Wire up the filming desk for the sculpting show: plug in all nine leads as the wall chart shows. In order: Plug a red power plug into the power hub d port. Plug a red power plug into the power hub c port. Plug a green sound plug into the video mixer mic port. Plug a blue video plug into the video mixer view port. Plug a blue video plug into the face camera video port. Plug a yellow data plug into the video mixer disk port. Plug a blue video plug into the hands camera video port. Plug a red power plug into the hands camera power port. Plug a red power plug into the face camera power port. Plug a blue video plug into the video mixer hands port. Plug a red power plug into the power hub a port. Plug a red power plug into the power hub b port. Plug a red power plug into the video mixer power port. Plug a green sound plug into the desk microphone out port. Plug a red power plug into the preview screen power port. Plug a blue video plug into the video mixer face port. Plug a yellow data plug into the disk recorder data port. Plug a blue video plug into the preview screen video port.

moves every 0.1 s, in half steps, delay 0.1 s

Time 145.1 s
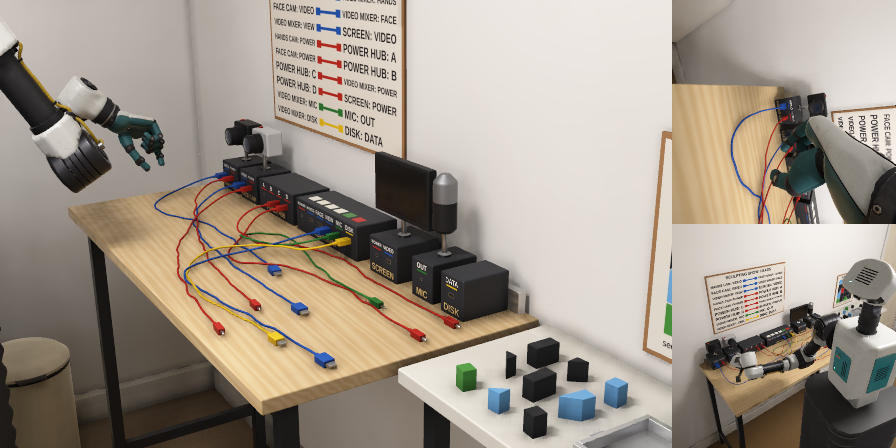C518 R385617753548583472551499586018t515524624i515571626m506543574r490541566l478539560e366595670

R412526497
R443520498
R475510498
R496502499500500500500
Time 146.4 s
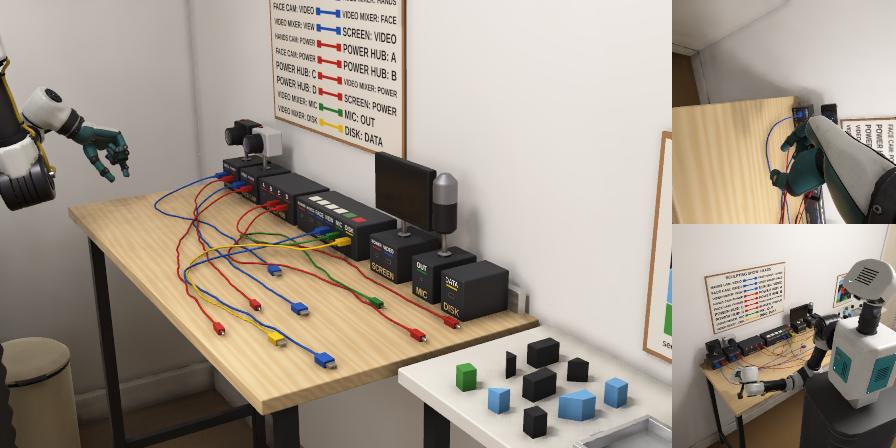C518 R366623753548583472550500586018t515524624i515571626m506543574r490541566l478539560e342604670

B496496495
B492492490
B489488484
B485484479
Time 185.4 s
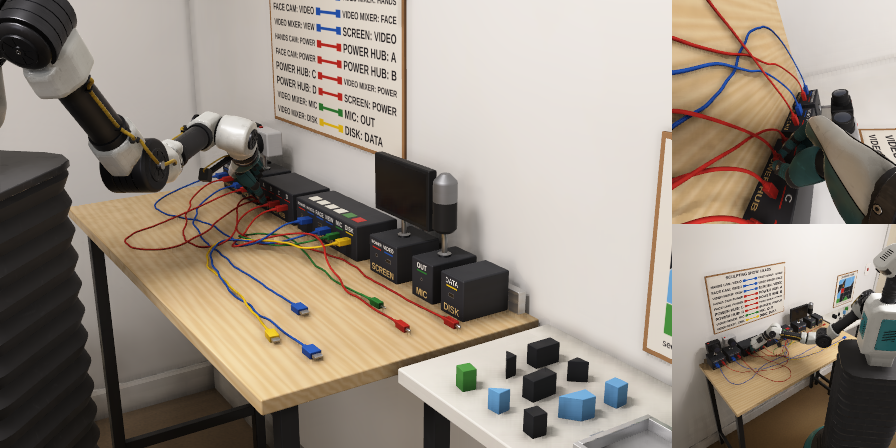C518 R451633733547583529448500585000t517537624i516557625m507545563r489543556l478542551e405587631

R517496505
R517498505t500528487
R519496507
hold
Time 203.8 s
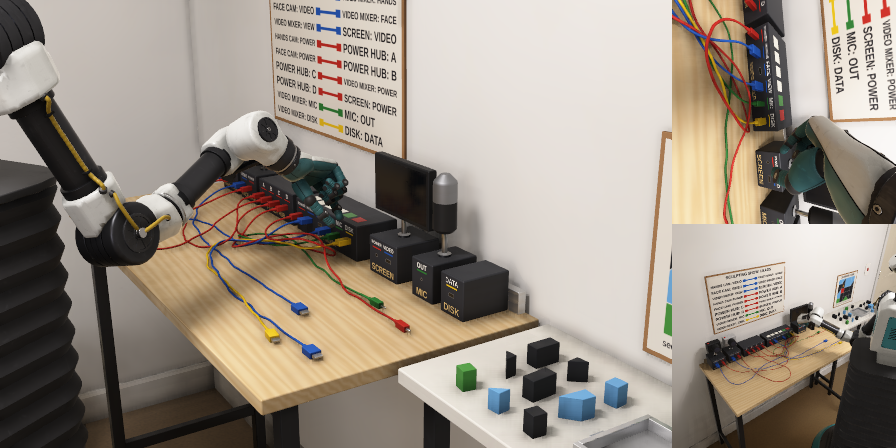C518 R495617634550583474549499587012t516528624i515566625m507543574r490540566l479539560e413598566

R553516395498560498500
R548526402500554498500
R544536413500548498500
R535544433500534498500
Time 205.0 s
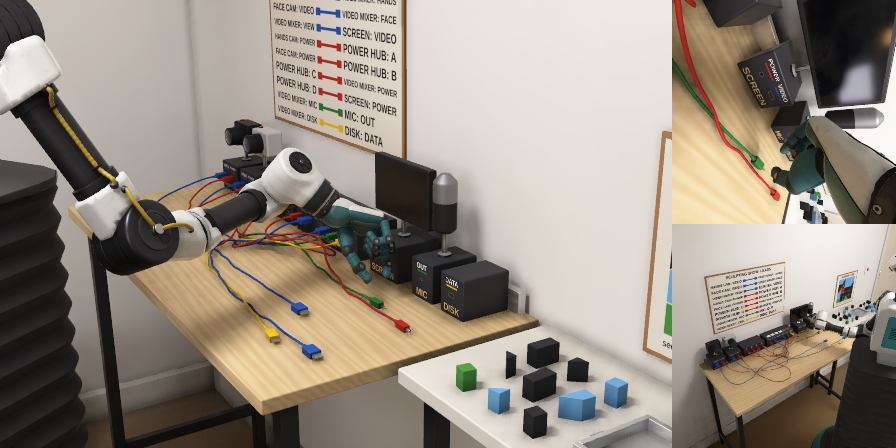C518 R510631604530583452586499551012t516528624i515566625m507543574r490540566l479539560e420595556

R490544492498500500500
R495534497
R496524499
R498512500
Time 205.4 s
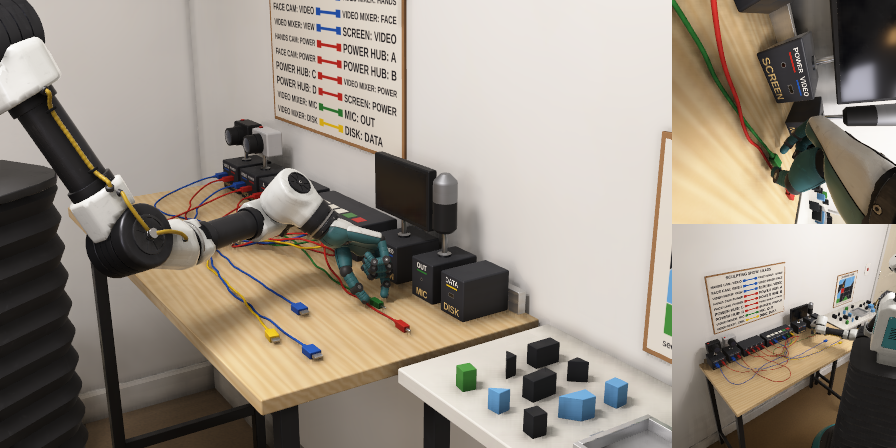C518 R509640603529582451586500551012t516528624i515566625m507543574r490540566l479539560e418597557

hold
R498498500
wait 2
Rt500510500i501491500
Rt500503500i500498500
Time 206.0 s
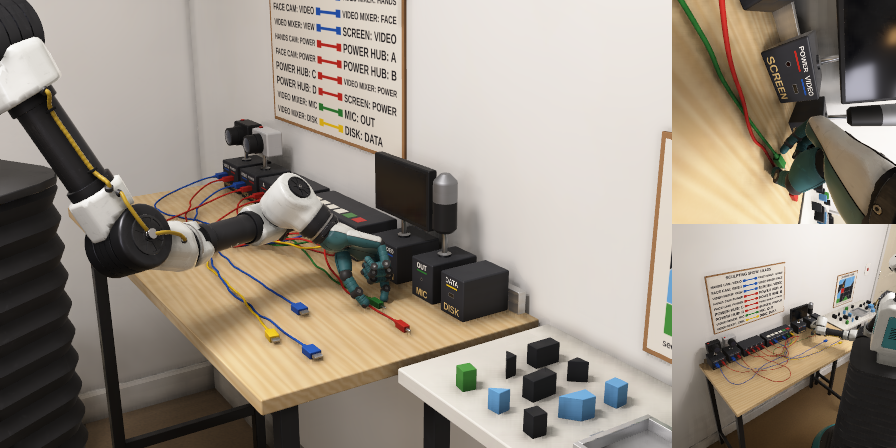C518 R509641603529582451586500551012t515528624i515566625m507543574r490540566l479539560e418597557

Rt501508498i501493498m500500498r500500498l500500498
Rt501510497i501490497m500500497r500500497
R498484500m500500497r500500497l501500497
R500458498t501506499i501495499m500500497r500500497
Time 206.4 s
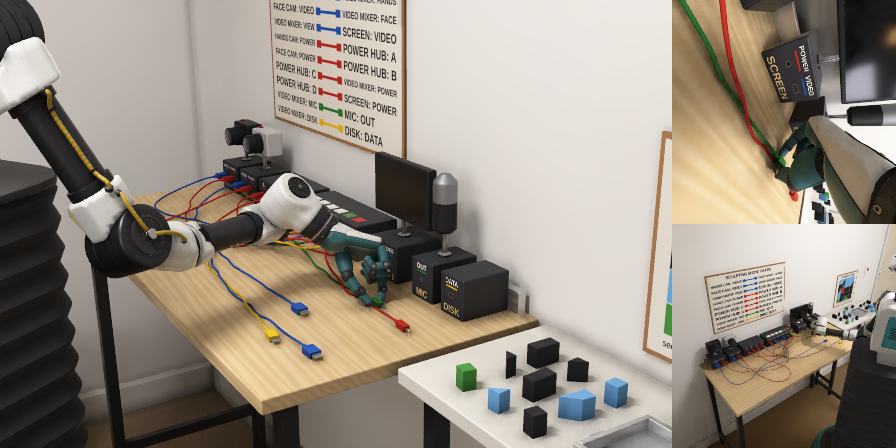C518 R509641603529582451586500551001t515535623i516559624m507544571r490540564l479539558e418597557

R501436496500496500500t500503499i500497499m500500497r500500497l501501498
R505426491500486500500m500500497r500500497l500500498
R506438489500472500500m500500497r500500497l500500498
R504462489500456502500m500500497r500501498l500500498
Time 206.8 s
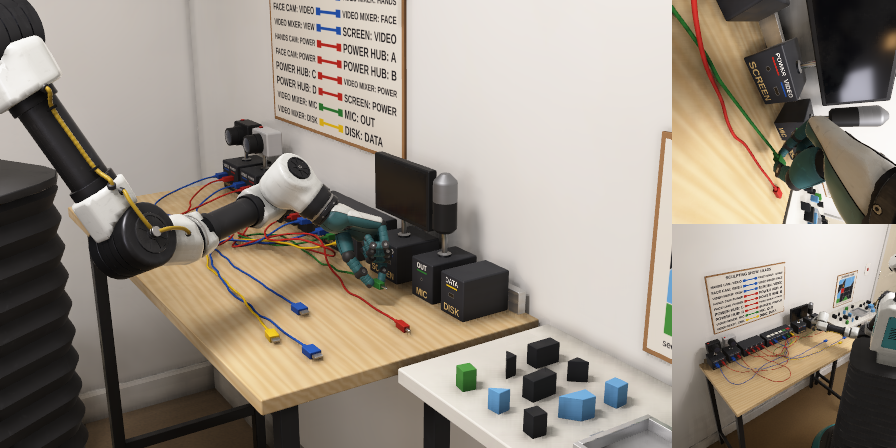C518 R509630602532582453583500555001t515535623i516559624m507544568r490540561l479540555e421595552

R503482491500446502500t501505499i501496499
R503488491500444500500t501506499i501494499m500501498r499501499l500501499
R503492493500444500500t501507498i501493498r499501498l500501499
R503496493500444502500t500508498i501491497m500501498l500501498
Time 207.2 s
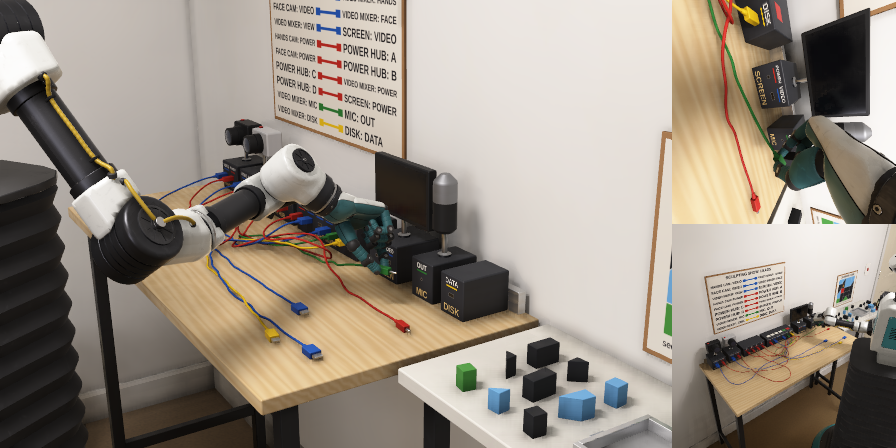C518 R511625600548582469555500584001t515536624i516559625m507545565r490541558l479540553e428585529

R505498495500442502500t501510497i502490496r500501498
R505500495502442502500t501511496i502489496r500501499l500501499
R507502495502446502500r500501499
R509502494500452502500t501512496i502488496r500501499
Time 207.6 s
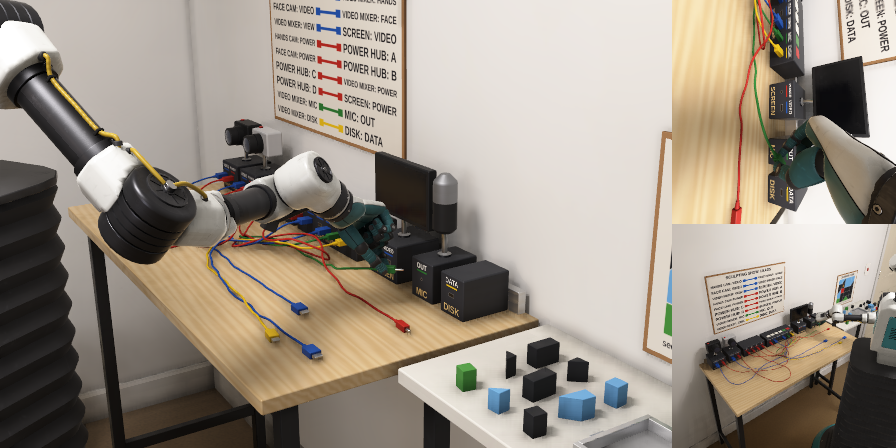C518 R513625600555583488520501598001t515536623i516558625m507545563r490542556l478541551e435574519

R510504496500454502500
R511506496500458502500
R512506498500462502500
R510506500500462502500
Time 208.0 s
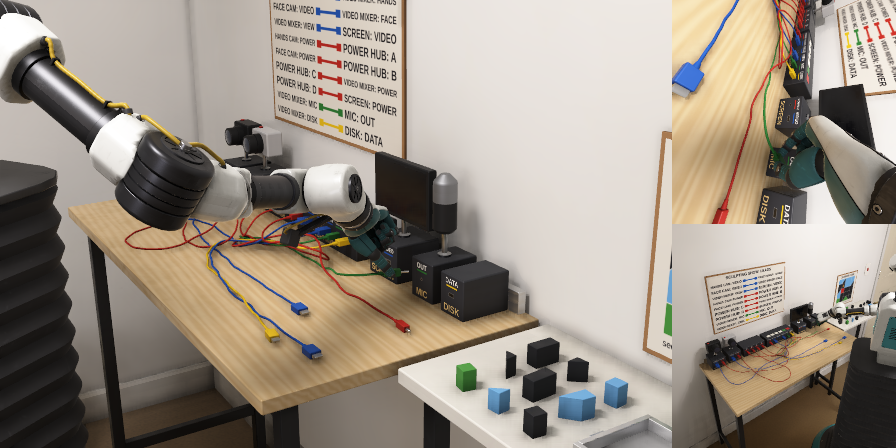C518 R515627599555583507486501599000t515537623i517559625m507545563r490543556l478542551e441562516

R513510502500460502500
R513514506500462502500
R514518510502470500500
R512518510502478500500
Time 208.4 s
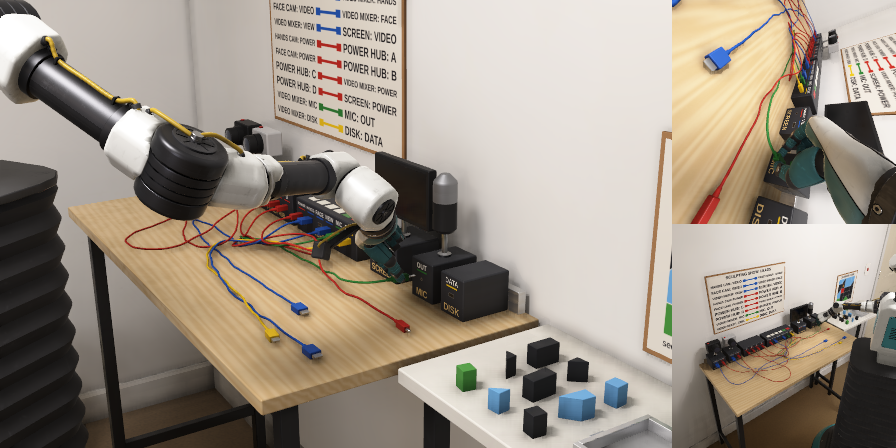C518 R519630600550583523458500591000t515537623i517559625m507545563r490543556l478542551e445565525

R505510507t500506498i500492497
Rt500503500i500495499
R498496498498500500500m499499501r500500501
Rl501499501
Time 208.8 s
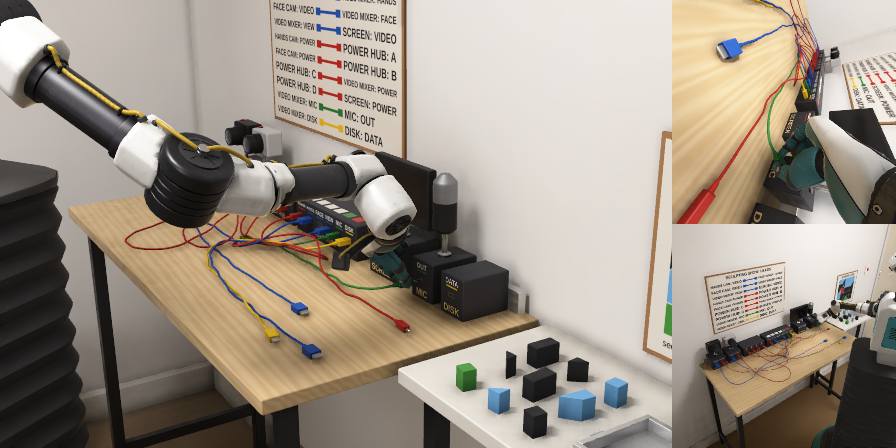C518 R520633602548583527451500587001t515536624i516559625m507545563r490543556l478542551e445567530

Rt500506498i501494498r500500502
hold
hold
hold
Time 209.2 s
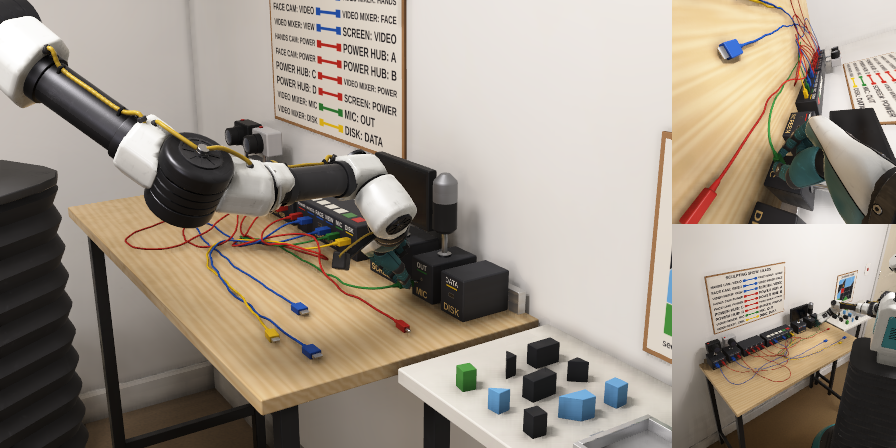C518 R520633601548584527451500587001t515536624i516559625m506544564r490543558l479541552e445567530

R498498502502496498500
R501498504501492496500
R503496506
R503494504
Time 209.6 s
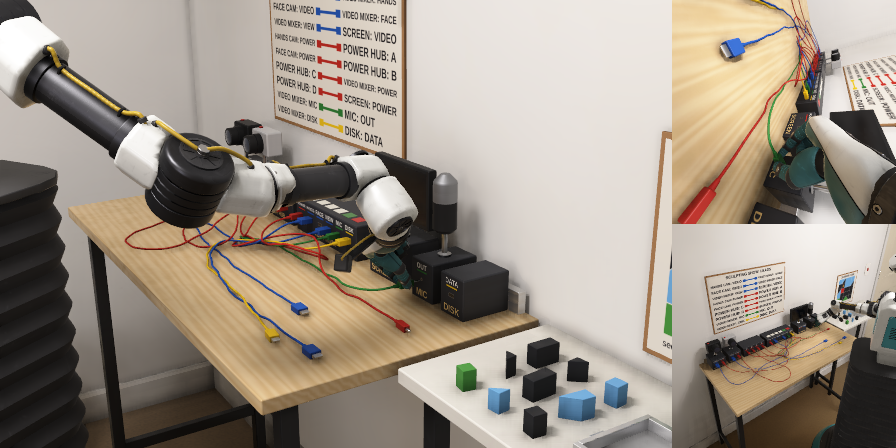C518 R521633602548583529448500586001t515536624i516559625m506544564r490543558l479541552e446568532

R503496504
R503496504
R503496504
R503496504
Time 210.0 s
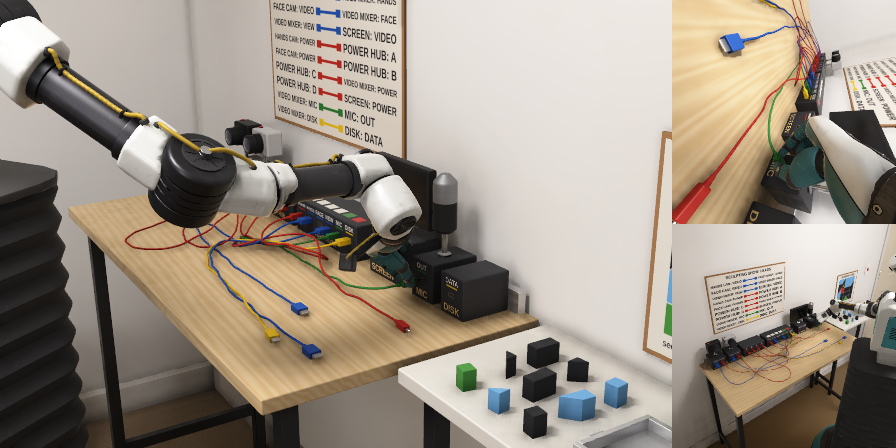C518 R522633603548583529448500586001t515536624i516559625m506544564r490543558l479541552e446568533

hold
Ri501492498m500500501
Rt500507498i501491497r500500499
Rt500509498i502489497m500501499l500501499
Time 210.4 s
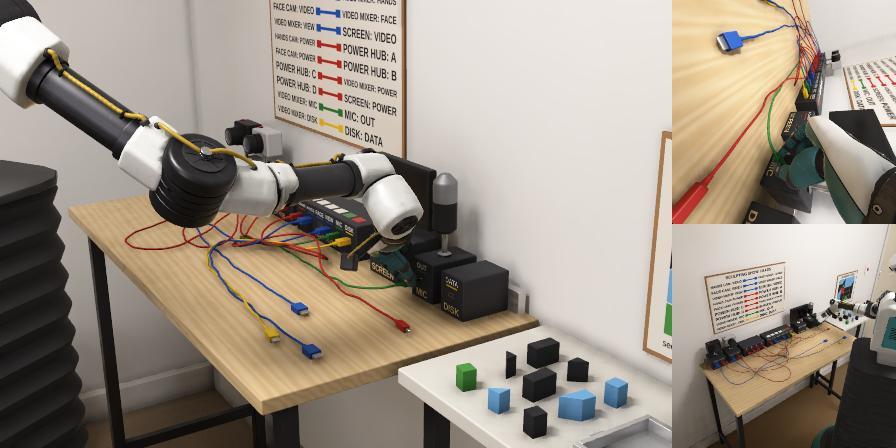C518 R522633603548583529448500586000t516536624i516559625m506544564r490543558l479541552e446569534

Rt500510497i502488496r500500498
Rt500512496i502487495
Rt500513496i502486495
hold
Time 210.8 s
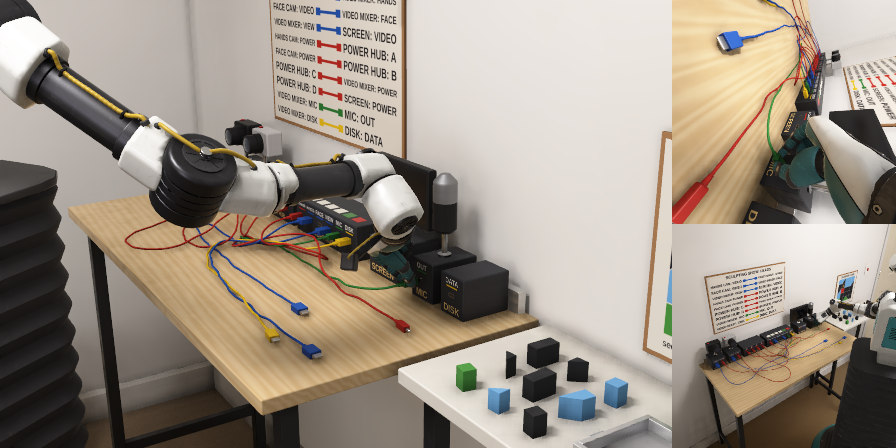C518 R522633603548583529448500586000t516536624i516558625m506545563r490543556l478542551e446569534

Rt501516494i503483493
R500496498500496500500t502525489i504474487
R502494498500492500500
R504494499500488500500t501516494i502482493m500500499
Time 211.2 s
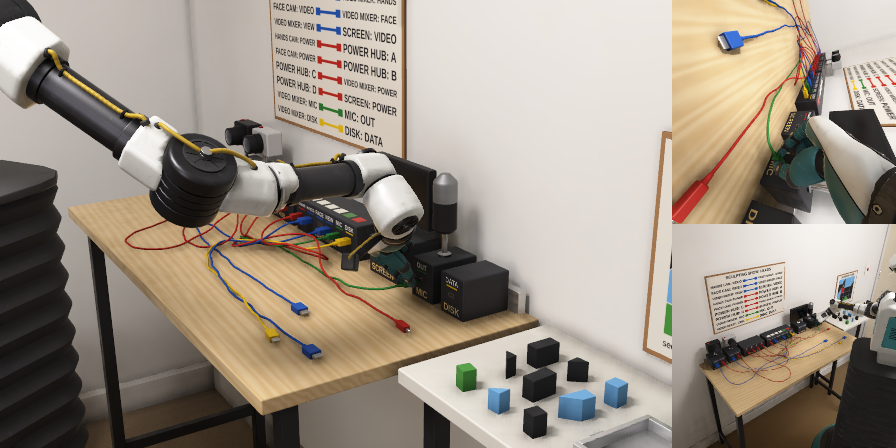C518 R523633603548583529448500585000t516537624i518558625m506545563r490543556l478542551e446568535

R506494501500486500500t501513495i502485494
R509496503500488500500t501517494i501482493
R509496507500490500500t501520492i501478490
R510496508502494498500t501522491i503476489
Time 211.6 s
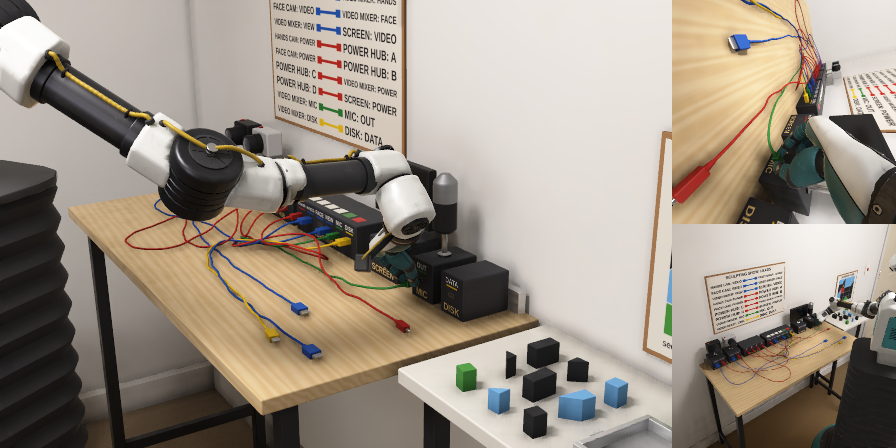C518 R524633602545583534439500580000t516537624i516558625m506545562r490543556l478542551e449568542

R510496508t502525489i505473487
R512496508500500498500t501527487i505470484
R514496508i505470485
R516496509t500526488i506471485
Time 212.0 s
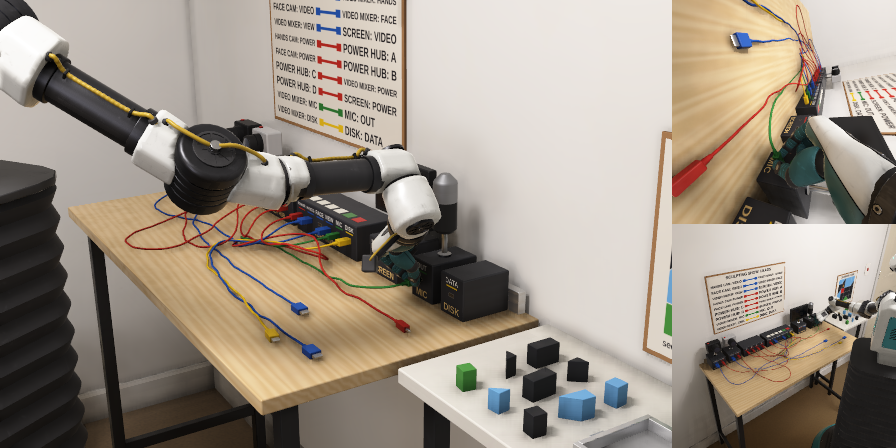C518 R525633603544583535437500578000t518538623i516558625m506545562r490543556l478542551e450567546

R516496509
hold
Rt501527487
hold
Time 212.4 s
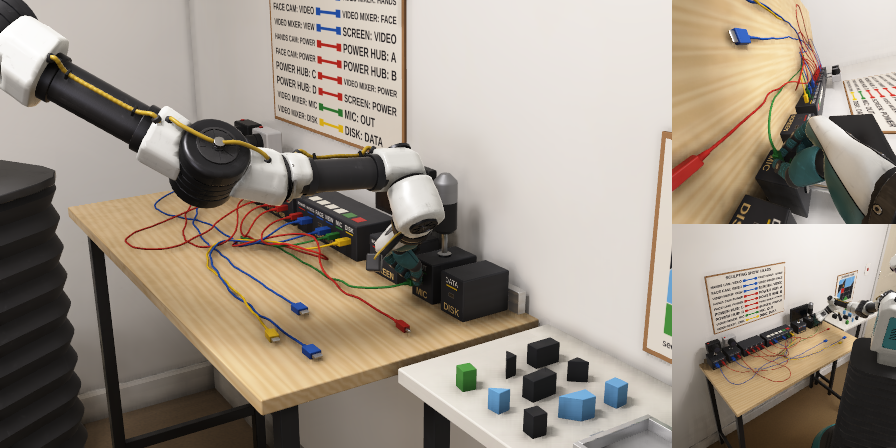C518 R526633604544583535437500578000t518539623i516559625m506545562r490543556l478542551e450567549

hold
R503496504t500514495i503484494
R494496501t499500500i500499500
R494496499t499497500i499502500
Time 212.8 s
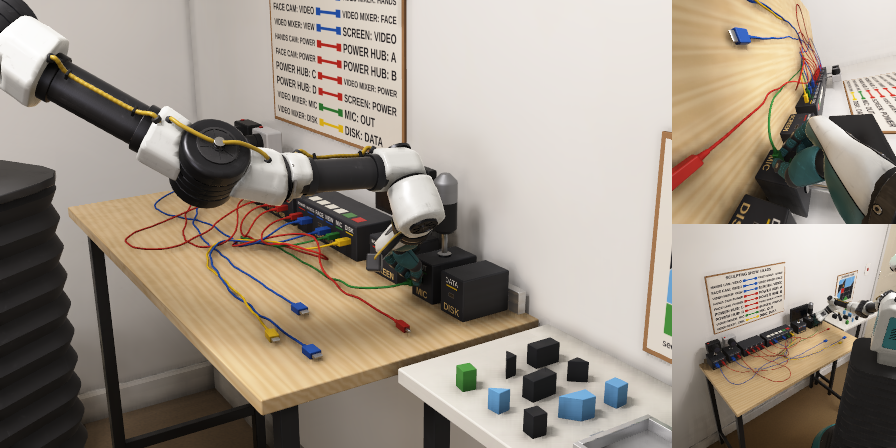C518 R526633604544583535437500578000t519539623i516560625m506545562r490543556l478542551e450567548

R496494499500502500500t500496500i499503500
R489478496500510500500t499492500i500505499m500500502r500499502l500499501
R480462489500522498500t498492501i500505500m500497504r500497503l500500503
R475458484500536498500t497494501i499503500m500500505r500498506l500499503
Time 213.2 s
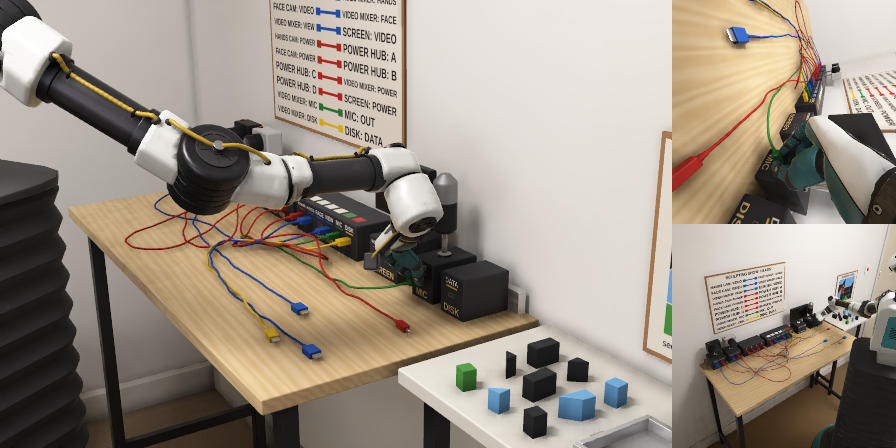C518 R526631604545582534440500580006t518534623i515564625m506545563r490542557l478542551e449567542

R475462486500546500500m500498505r500499504l501497504
R480472491502546502500i500499500m500500507l501498504
R485480496502542500500r500500502l501499504
R489486498502540500500r500500502
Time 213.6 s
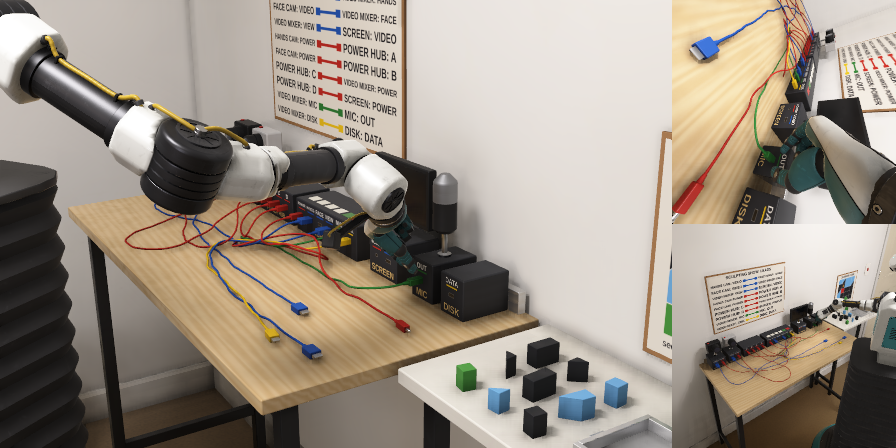C518 R522624600553582518466501594012t516528624i515567626m506542570r490540562l479539556e446560521

R491488497502538500500m500501502r500500502
R491488495502538500500r500500502l500500501
R491488493500542500500r500500502
R493490493500550500500
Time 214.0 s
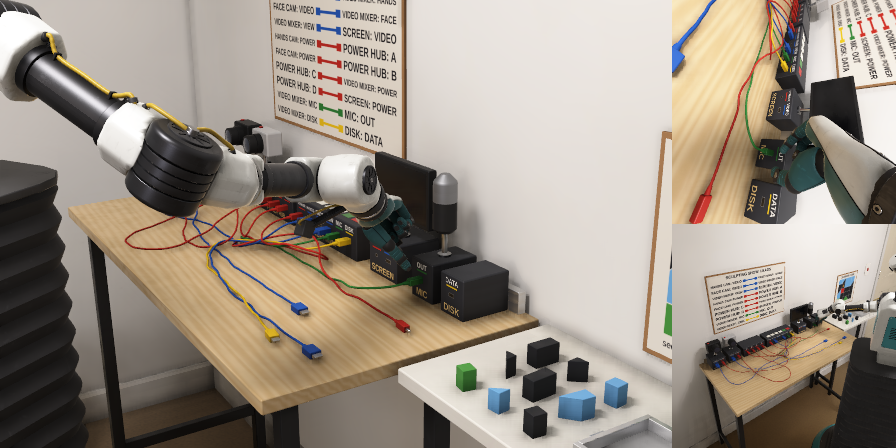C518 R520622598556582503494500600012t516528624i515566626m506544574r490540565l479539559e443560516

R495490493500554498500
R494490491502556498500
R496492490502556498500
R498494490500556498500
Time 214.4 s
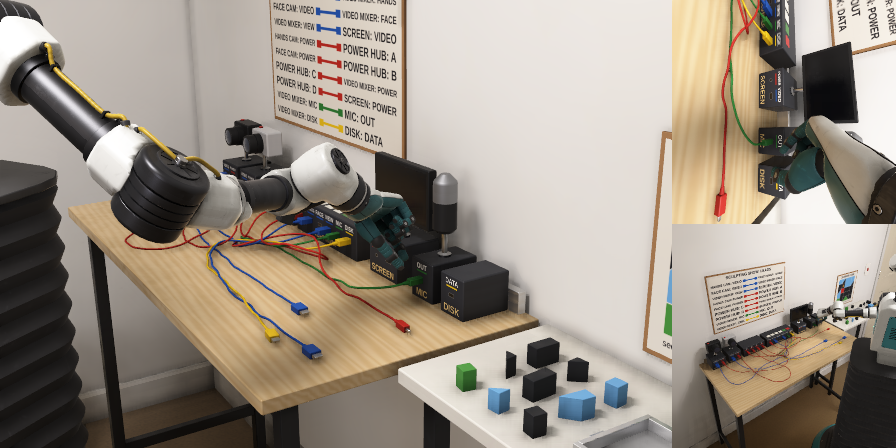C518 R519621595554583483531500595012t516528624i515566626m506544574r490540566l479539559e438569518

R498496488498556500500
R500498488498556500500
R500500486500556498500
R501502484500556498500
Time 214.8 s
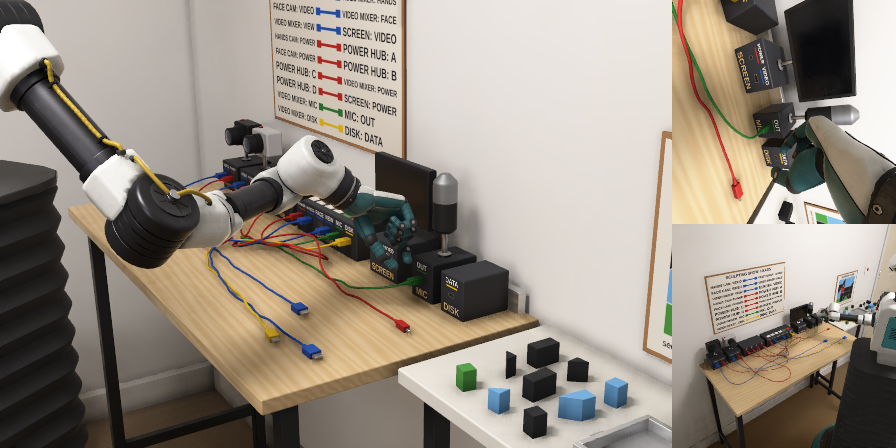C518 R519620592541583461570499571012t516528624i515566626m506544574r490540566l479539559e432584532

R500508476498548500500
R499522462498534500500
R500534455498520500500
R500542464
